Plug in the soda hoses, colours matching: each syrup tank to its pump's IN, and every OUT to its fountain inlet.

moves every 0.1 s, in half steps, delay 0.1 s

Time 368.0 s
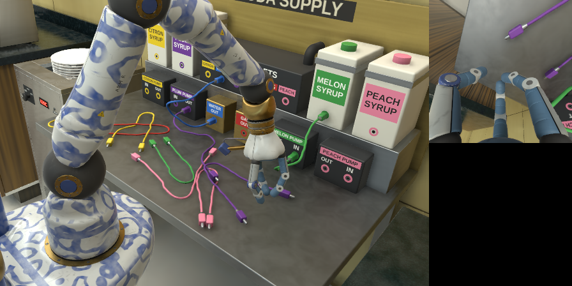C529 R539633431519596478565505576021t500465646i509505646m491505647e472523410

R576512417484544481500e548524503
R576512417484540478500e549528501
R580510415487536478500
R582510416490530480500
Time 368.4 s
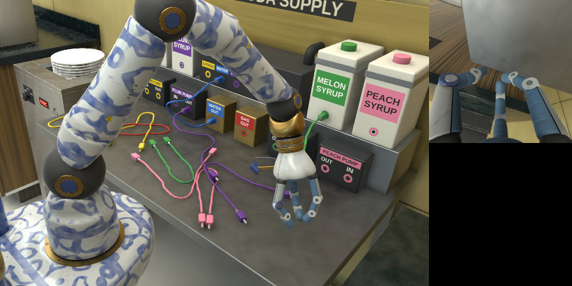C529 R555635413522590462585502552021t500465646i509505646m491505647e482528410

R584512413492520487500
R587512413494510491500
R588510411
R587510413
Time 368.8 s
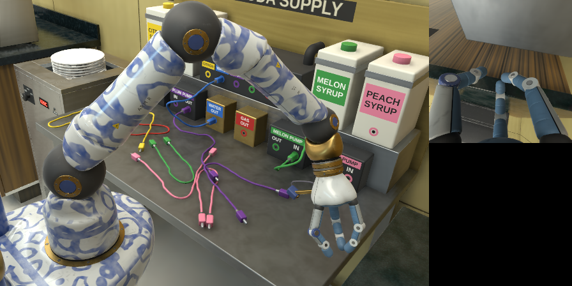C529 R573638394523586455591497541021t500465646i509505646m491505647e493535408

R578510421
R571518421i496501499m485511510e544546461
R566522422t500501501i484507498m488513513
R505506494500498500500t500507502i482506498m492518513 B500500499
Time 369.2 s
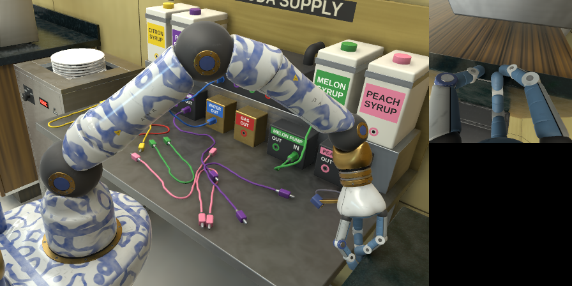C529 R582637388521587456592497539039t500459646i520493646m514486626e500542403

Rt500515501i482506498m492518513
Rt500512500i480505495m492519512
Ri478504492m492520511
hold
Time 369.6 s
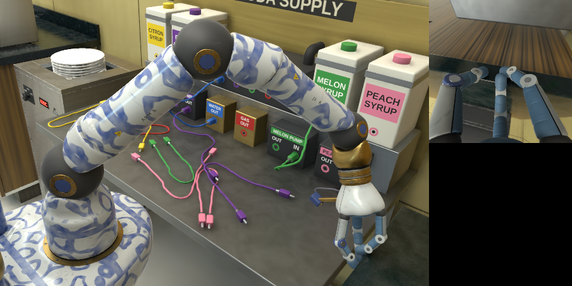C529 R581637388521588457592497539027t500467648i517497648m513493630e499541403

R512510487
hold
R512508491i488509496m484506512
R510508493m483504512
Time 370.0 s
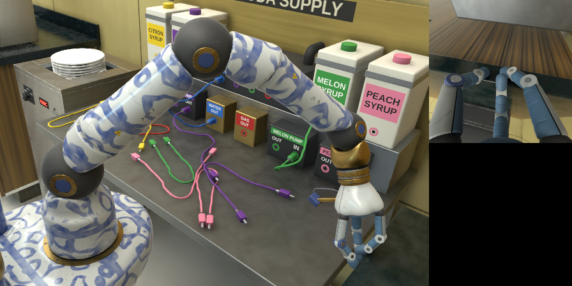C529 R580637388522588457592497540025t500469648i516498648m513495630e498541403

R509508494i488509496m482503512
R508506493i485507495m482503512
R505504494i484506495
R505504494i482506495m484506512
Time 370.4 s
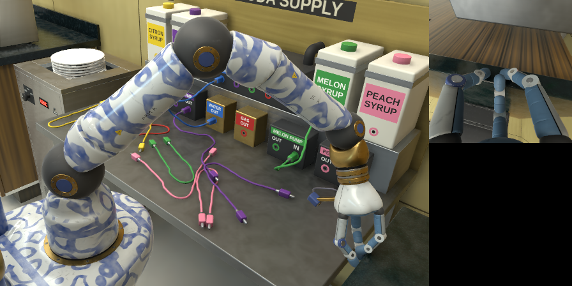C529 R581637389522587456591497541020t500471647i514499646m509492632e498540404

R505504494
R502504494
R486506499
R468508506
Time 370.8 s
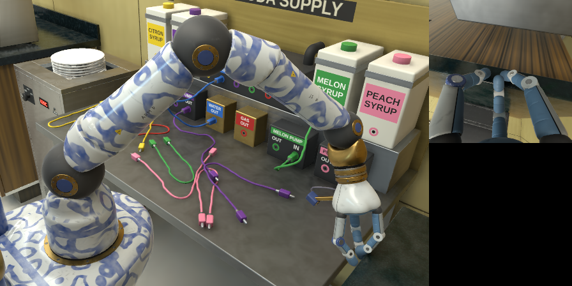C529 R579637390522587456591497541016t500472647i510502647m505493635e498540404

R453508512
R451506518i507497502m490512508
R466502515i509497503m495510506
Rm497508504
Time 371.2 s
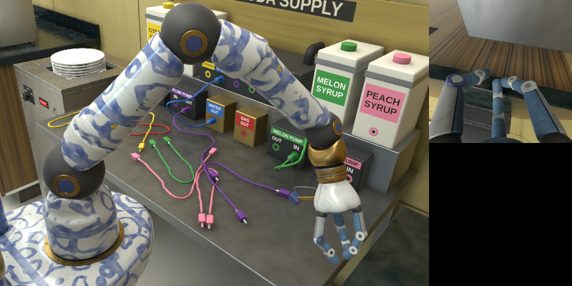C529 R570638392523587456591497541014t500472647i503507645m492499645e493535406

R499502502
R499500502
hold
B500504501
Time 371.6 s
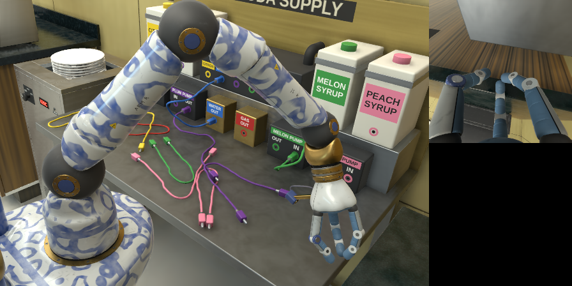C529 R569638393522587456591497541016t500472647i508505647m491505647e492535407

B500512500
B500522500
B500531500
B499539500
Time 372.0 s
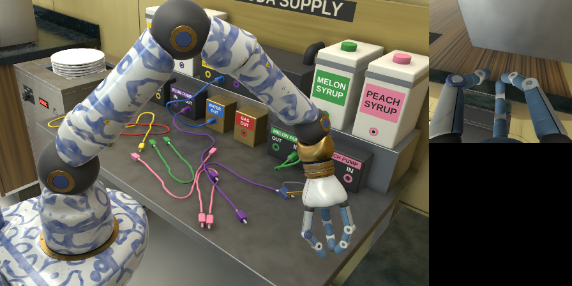C529 R565638397522587456591497541016t500472647i508505647m491505647e488535410

B499546500
B500551500
B500554500
B500556499
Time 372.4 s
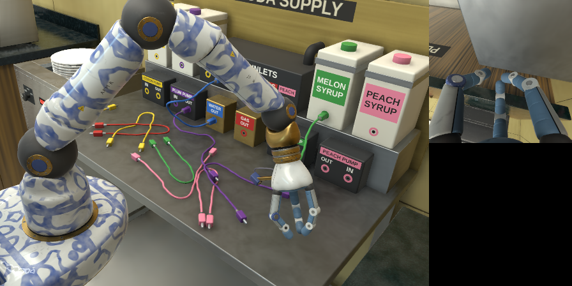C529 R549638411522587456591497541016t500472647i508505647m491505647e474535422

B499557499
B499555500
B499552500
B500546500
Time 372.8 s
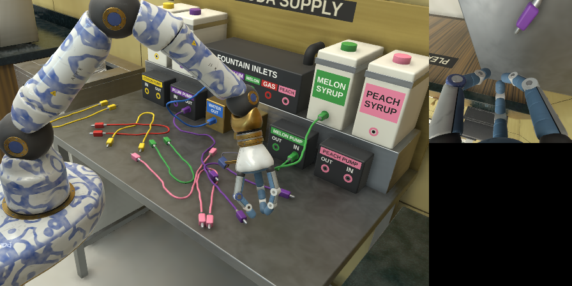C529 R531638426522587456591497541016t500472647i508505647m491505647e456535438

B500540500
B500532500
B500524500
B500514500
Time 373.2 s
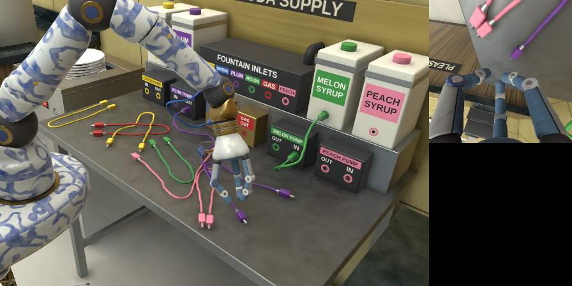C529 R519638437522587456591497541016t500472647i508505647m491505647e443535450

hold
hold
Rt500496499 B500500500
Rt500493499
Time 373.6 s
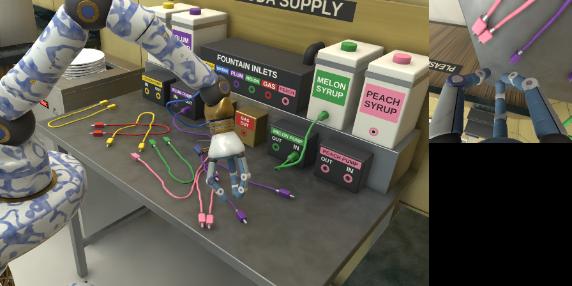C529 R518638438522587456591497541016t500472647i508505647m491505647e440535452

hold
Rt500496500
hold
hold
hold
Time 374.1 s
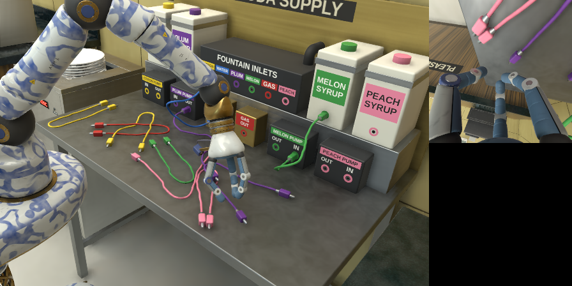C529 R518638438522587456591497541021t500465646i508505647m491505647e440535452

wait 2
R518526539498500499500
R534548571497500498500
R528540556
R508512519
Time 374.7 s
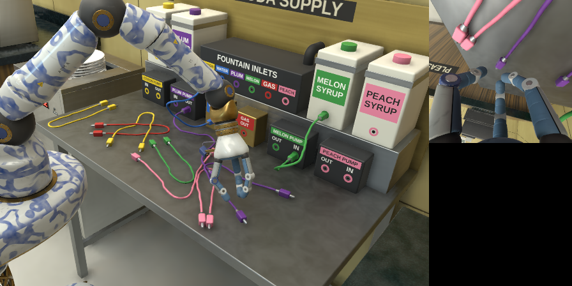C529 R522645448523586455591497541021t500465646i508505647m491505647e445539457

hold
R500500500498498499500
hold
R500498500500500500500
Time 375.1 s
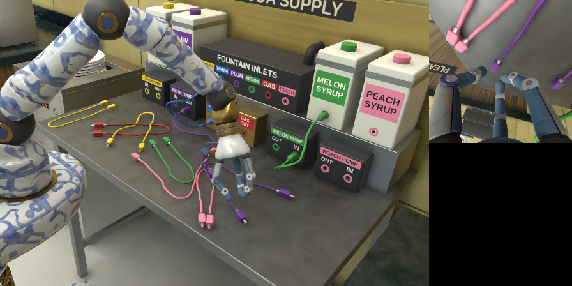C529 R523645448524586454591497541021t500465646i508505647m491505647e446541459

R500498500
R501502498
R507510490
R513522482498500499500
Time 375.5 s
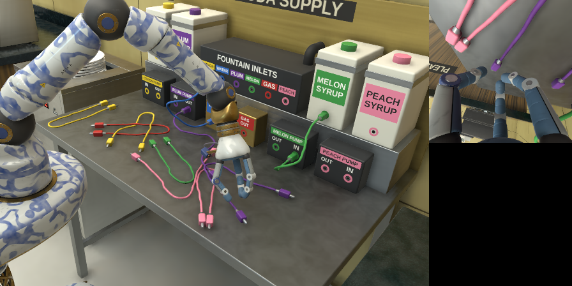C529 R523646448523586454591497541021t500465646i508505647m491505647e446541459

R514538481
R512546484498500499500
R507538490
R504524495
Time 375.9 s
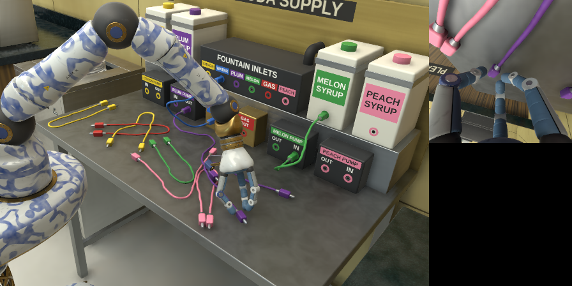C529 R526654444524585453591497541021t500465646i508505647m491505647e450546459

R500510500
hold
hold
R500500500
Rt500503500i498498500m503498500
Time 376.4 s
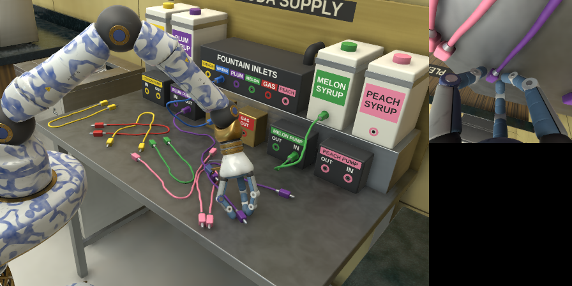C529 R526656444524585453591497541021t500465646i508505647m491505647e452547459

R497500500t500505500i496497500m505497500
R496500502
Rt500505500i496498500
Rt500505500m503499499
Rt500505500
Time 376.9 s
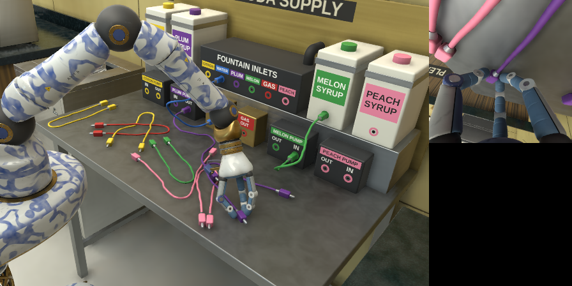C529 R525656444524585453591497541014t500470646i507503648m493503648e452547460

R498496499t500505498i491495494m511495494
R498480499t500516493i478488483m524487482
R497456500t500524488i469483472m533482471
R492426507t500519492i474486479m527486478
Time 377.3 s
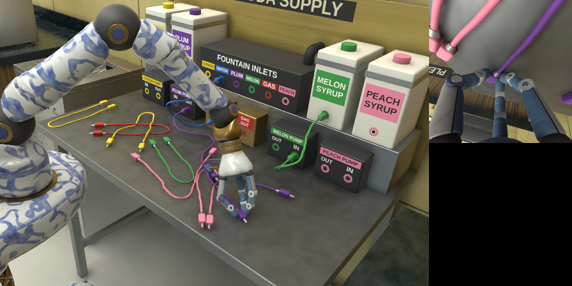C529 R525654444524585453591497541010t500472646i505502647m494502648e451546459

R484404515t500519492m527486478e455452486
R471392526t500520491i472486477m529485476
R460392537t500523490i470484474m531483473
R445402554t500525488i467483470m534482469
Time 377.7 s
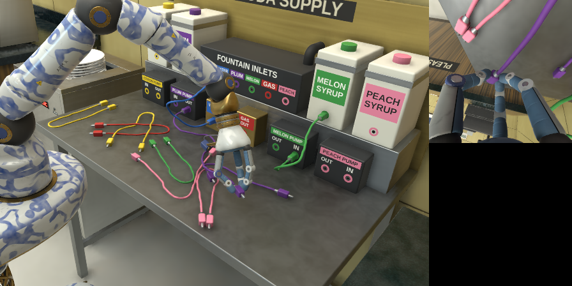C529 R522635447524585454591496541009t500473646i505501646m495501647e441536457

R432416564500496503500t500527487i466482468m535481467
R425434574503482510500
R421450576506468515500
R420464573508456519500
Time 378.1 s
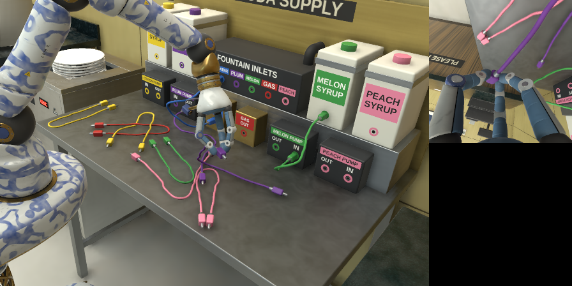C529 R508617461525586456588498547008t500474646i505501646m495501647e426526459

R422474571510448520500
R424484571511444518500
R427488570511440516500
R430492567512436514500
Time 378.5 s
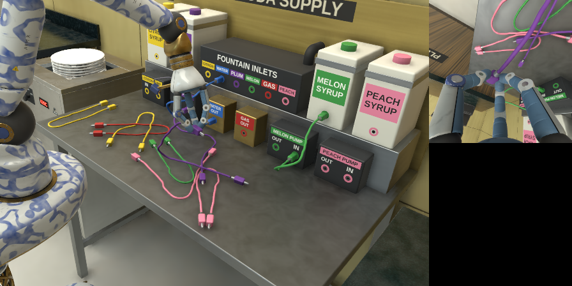C529 R492611476528592471566503575008t500474646i505501646m495501647e411520456

R432494567512434511500
R432498567511434508500
R432500567512434504500
R434502568511432498500
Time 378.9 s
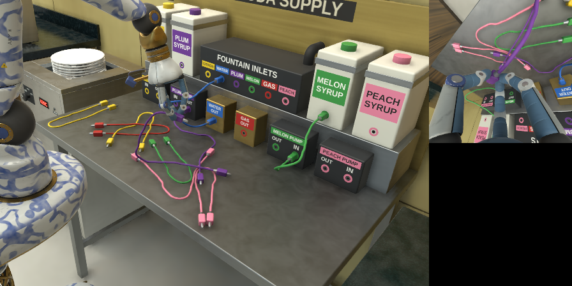C529 R477610491529595492524500597008t500474646i505501646m495501647e397517455

R435504566511432496500
R436508569510434493500
R434510571510436490500
R434514575510438487500
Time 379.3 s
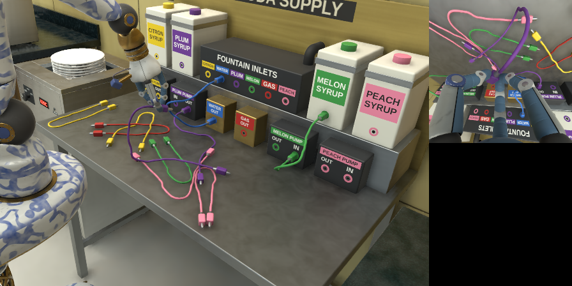C529 R463611506531594514476493597008t500474646i505501646m495501647e386516453

R433518580509442484500
R434522585509446482500
R437528588509454482500
R447534588506470489500
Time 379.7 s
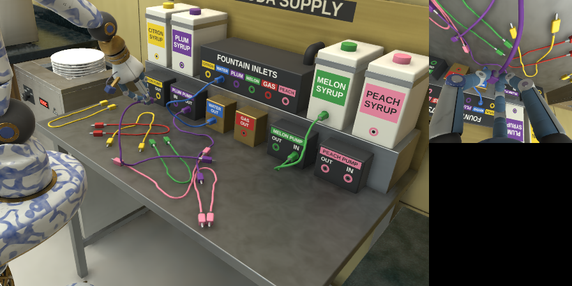C529 R449614523532589533437494577008t500474646i505501646m495501647e382516452

R457538588502484494500
R468544589502492497500
R477552590
R489560592504500501500
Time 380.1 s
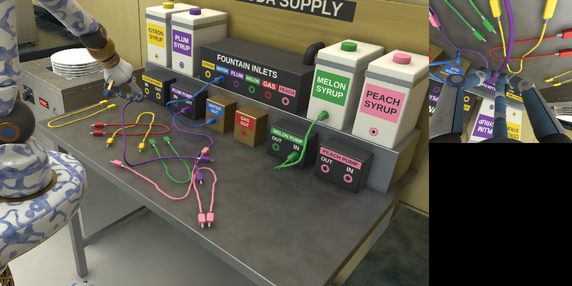C529 R440622542532586539425498567008t500474646i505501646m495501647e394517459

R508570593
R526578592
R543582590
R551574586
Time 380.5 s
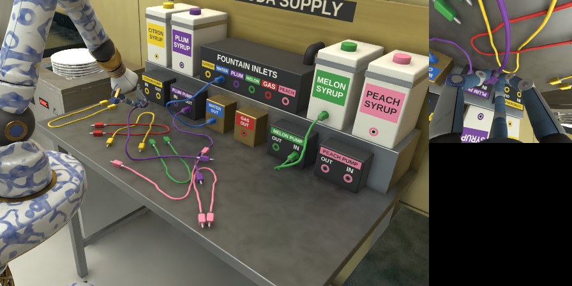C529 R441637561532586540425497566008t500474646i505501646m495501647e411525479

R554556575
R552536561
R539516542
R525506526
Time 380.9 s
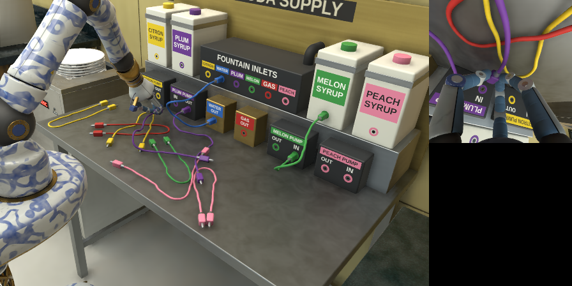C529 R451649577531586540425497566008t500474646i505501646m495501647e423539494

R513500512t500523489i469484473m532483471
Rt500518492i474487479m527486478
hold
hold
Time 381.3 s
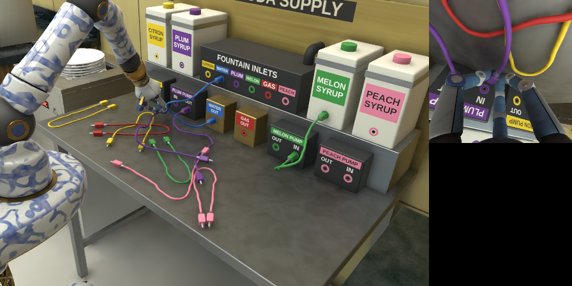C529 R455650581532586541425497566009t500473646i505501646m495501647e425541496

hold
hold
R507490510
R516482522499498502500
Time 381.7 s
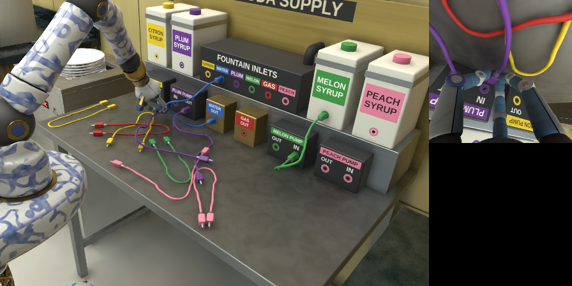C529 R455650581532586541425496566009t500473646i505501646m495501647e425541496

R518486523
R516496519
R512498517
R512500514
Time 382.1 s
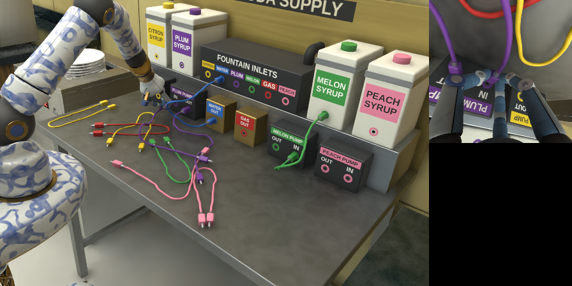C529 R458648586531586540424496565009t500473646i505501646m495501647e429544496

R512500511
R512500511
R512500511
R514498515
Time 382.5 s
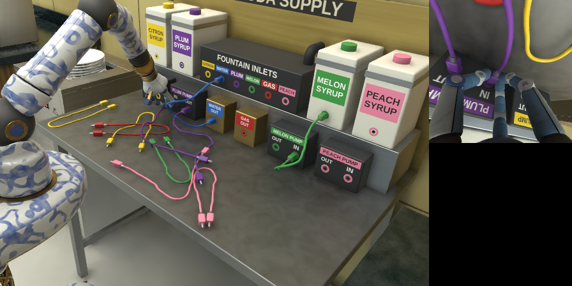C529 R460648588531586540424496565009t500473646i505501647m496501647e431546497

R517498520t500521491i471485476m529484475
R519502522t500524489i468484472m532483471
R519500522t500527486i465483467m533482467
R517502520
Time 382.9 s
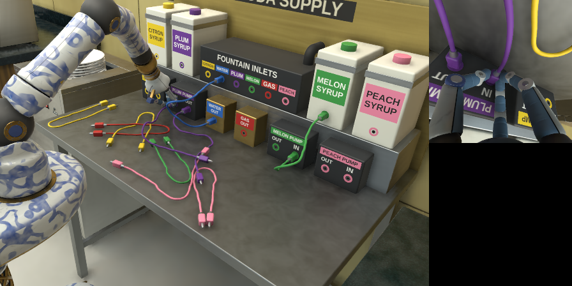C529 R462648591531586540425496566008t500473646i507500647m497501646e432549498

Rt500526487
R512500514
R505500506
R500500500
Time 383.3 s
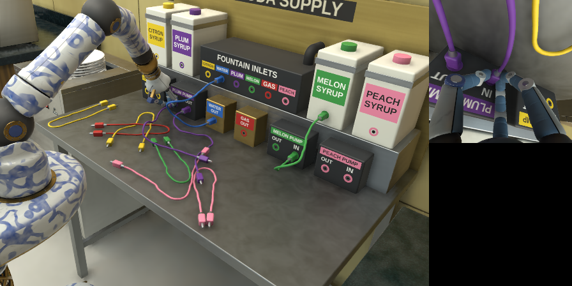C529 R463648591531587539425496567008t500474645i507501647m497501646e433550499

R498500499
hold
hold
Rt500508496i479491485m519489484
Rt500484499i502504500m495504500
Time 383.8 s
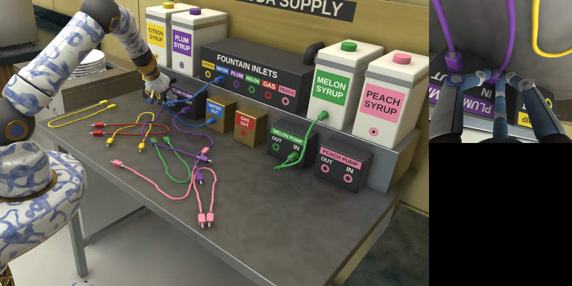C529 R462648590531586540425496566008t500474645i506501647m497501647e432548498

hold
Rt500484499i502504500
Rt500496501
Rt500504502
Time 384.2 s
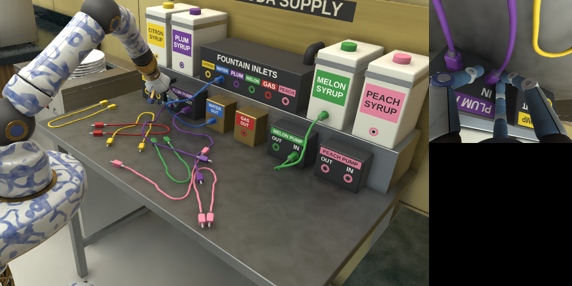C529 R463648590531586541425496566025t500457644i508504646m492505646e432548498

Rt500507502
hold
hold
Rt500501501
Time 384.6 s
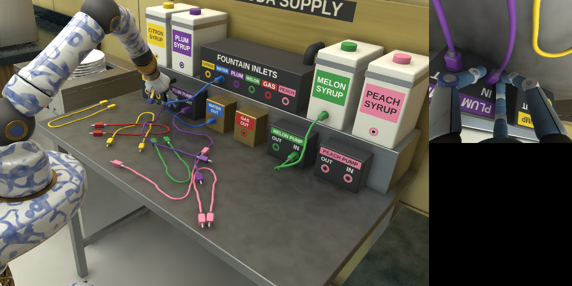C529 R462648590531586541424496565021t500464646i508505646m492505647e432548498

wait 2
R492480494
R479460484499502502500
R462448461498510509500
R452440441498520513500
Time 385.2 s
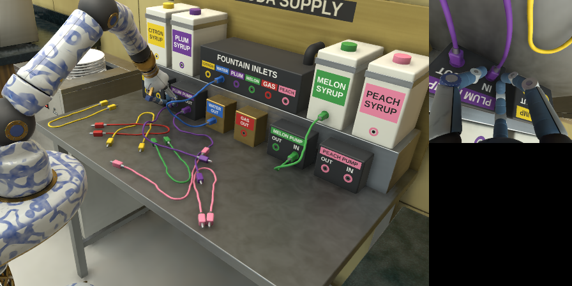C529 R460643589531586540425496566021t500464647i508505646m492505647e430545496

R457424430496530519500e474442438
R472408431493538522500e479450434
R497402430492542524500
R518408429489544524500
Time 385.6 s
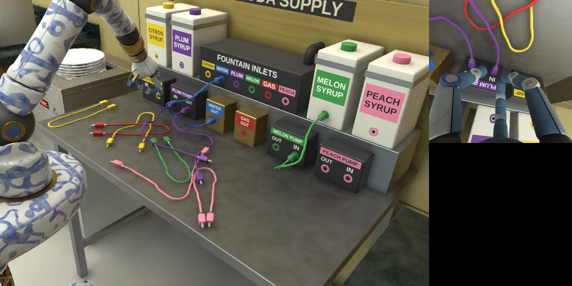C529 R452628575528590532441489580021t500464647i508505646m492505647e424533483

R537426418489548524500
R550450407489550522500
R557472398488548519500
R560492393488546516500
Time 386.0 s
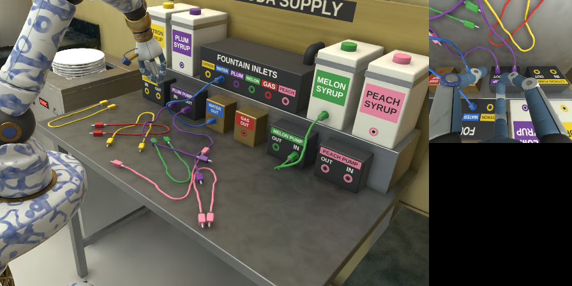C529 R459612558521596518474488596021t500464647i508505646m492505647e421527473

R563506390488542513500
R562514387490538510500
R564520385492526507500
R565524384495512504500e505494456
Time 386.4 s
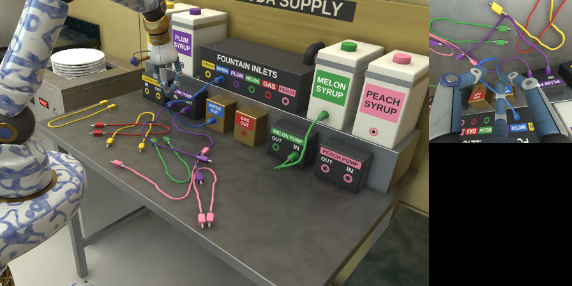C529 R471612534515599505506494600021t500464647i508505646m492505647e421525465

R565528384497504500500e506496455
R562530387
R553528400
R543524420
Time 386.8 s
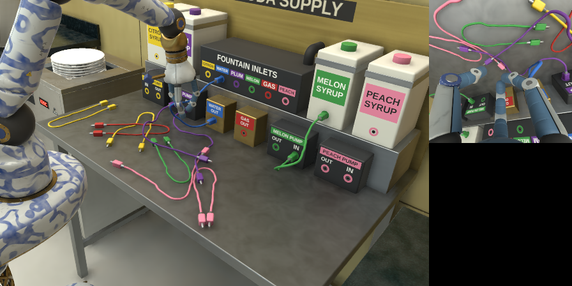C529 R485618509514599503511496599021t500464647i508505646m492505647e422524456

R529516444
R518510466
R509504484
hold
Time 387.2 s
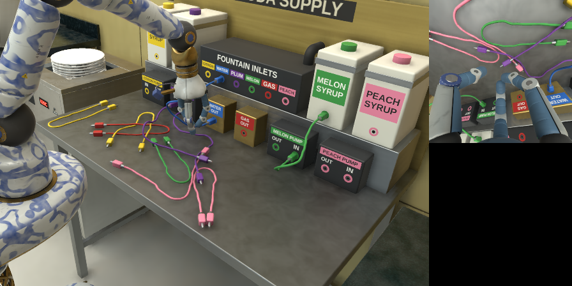C529 R491622496514599503511496599021t500464647i508505646m492505647e423524452

hold
hold
hold
hold
R505510514
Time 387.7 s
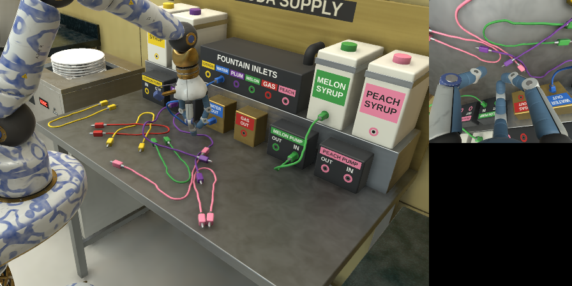C529 R492622495514599502511496599021t500464647i508505646m492505647e423524452

R510520530503500500500
R514530541518496496500
R516536545535492494500
R518540546548488489500
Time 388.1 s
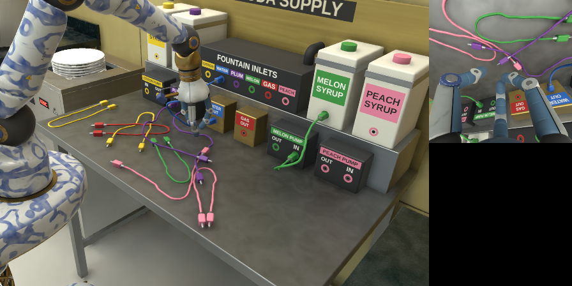C529 R494626501515599507510491599021t500464647i508505646m492505647e427526452

R520544547552488487500
R518544546537492490500
R518542543518496496500
R512536534507500498500
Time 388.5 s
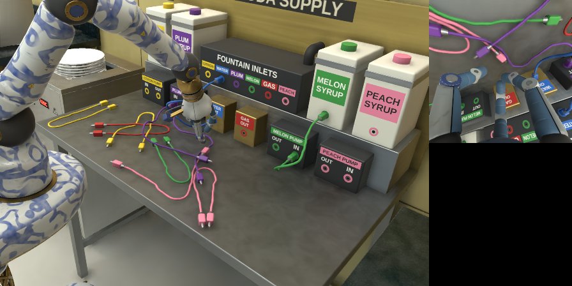C529 R498635512520590538501461592021t500464647i508505646m492505647e435531444

R507526518
R501512506
hold
hold
